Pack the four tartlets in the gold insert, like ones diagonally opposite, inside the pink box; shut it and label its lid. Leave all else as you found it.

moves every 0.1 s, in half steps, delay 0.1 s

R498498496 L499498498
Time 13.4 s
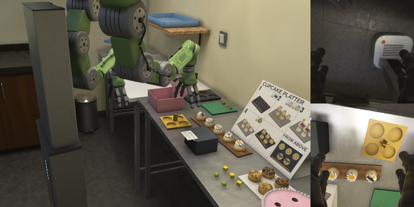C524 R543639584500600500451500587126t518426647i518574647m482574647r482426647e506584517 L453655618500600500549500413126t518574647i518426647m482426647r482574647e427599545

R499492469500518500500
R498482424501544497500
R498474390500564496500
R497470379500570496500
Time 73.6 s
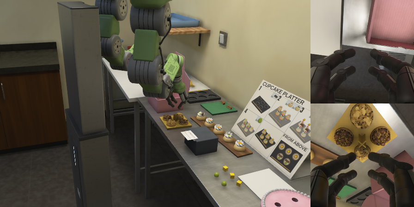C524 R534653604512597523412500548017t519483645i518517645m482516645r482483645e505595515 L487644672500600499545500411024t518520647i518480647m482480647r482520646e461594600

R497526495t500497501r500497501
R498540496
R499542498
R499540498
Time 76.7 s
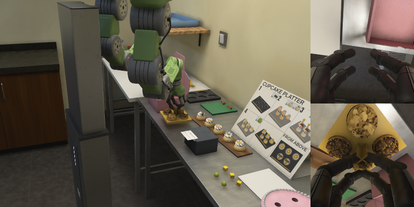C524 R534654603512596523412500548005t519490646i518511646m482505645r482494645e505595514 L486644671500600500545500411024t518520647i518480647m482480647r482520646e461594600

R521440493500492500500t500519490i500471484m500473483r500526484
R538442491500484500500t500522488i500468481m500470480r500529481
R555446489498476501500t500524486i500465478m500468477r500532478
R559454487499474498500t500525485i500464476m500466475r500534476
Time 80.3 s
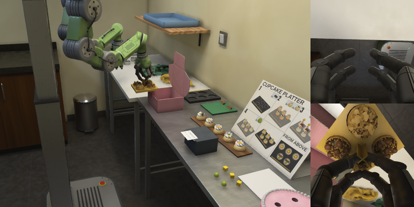C524 R489639665511597524410500543003t519491645i518510646m482504645r482495645e442591585 L439644743500600500534500406024t518520647i518480647m482480647r482520646e405594674

hold
hold
hold
hold
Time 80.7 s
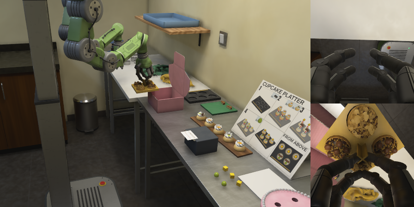C524 R489639665511596524410500543003t519491645i518510646m482504645r482495645e442591585 L439644742500600500534500406024t518520647i518480647m482480647r482520646e405594674

hold
hold
R503498494i501463476
R524498490
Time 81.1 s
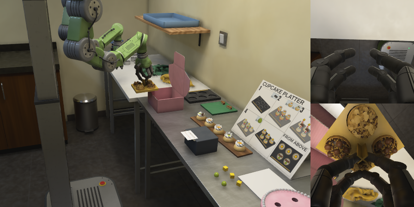C524 R490639665511597524410500543003t519491645i518510646m482504645r482495645e442591585 L439644742500600500534500406024t518520647i518480647m482480647r482520646e405594674

R549498485
R562498481
R564498480
R564498480
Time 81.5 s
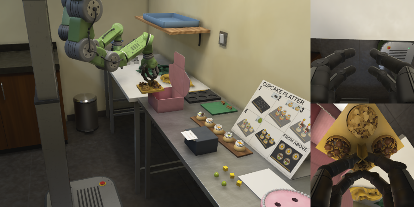C524 R501639662511597524410499543003t519491645i518510646m482504645r482495645e447591587 L439644743500600500534500406024t518520647i518480647m482480647r482520646e405594675

R564496480
R563496478
R559498480
R538498487
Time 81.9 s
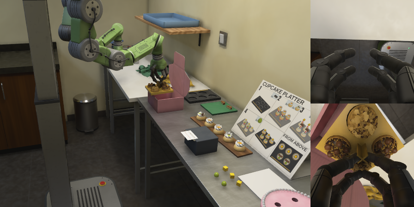C524 R515639658511597524410499543003t519491645i518510646m482504645r482495645e454589589 L439644742500600500534500406024t518520647i518480647m482480647r482520646e405594674

hold
Rt499523486i501463475
hold
hold
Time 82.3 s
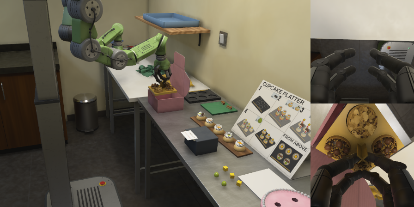C524 R516639658511597524410500543003t518491645i518510646m482504645r482495645e454589589 L439644742500600500534500406024t518520647i518480647m482480647r482520646e405594674

hold
R518506504500498500500
R532518510500496500500
R530530509
